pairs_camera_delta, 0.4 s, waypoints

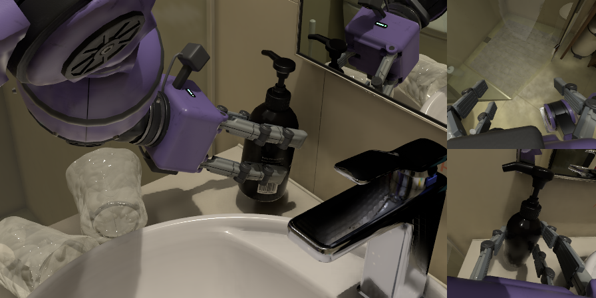R 54 -12 848, 80 13 59, 44 55 -71, 61. L -751 395 661, 8 27 96, 99 10 -11, 128. Camera 1365, 0 -84 -55

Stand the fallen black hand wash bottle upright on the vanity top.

R: position x=+8 y=+11 z=+18 rotation rx=-2.0 ry=-0.4 rz=-6.8 grip=-9 | L: position x=+0 y=+0 z=+0
